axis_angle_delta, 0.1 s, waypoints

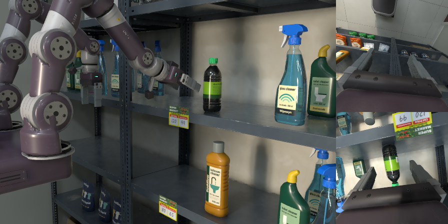R 563 -188 487, 90 0 -43, 0 100 0, 94. L 395 189 404, 0 0 -100, 0 100 0, 94. Camera -260 -1004 578, 66 73 -16, 74 -67 1

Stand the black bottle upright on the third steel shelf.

right position: 2.3 0.0 1.3; rotation: 0.00 -1.00 0.00 10.3
left position: 0.0 0.0 0.0
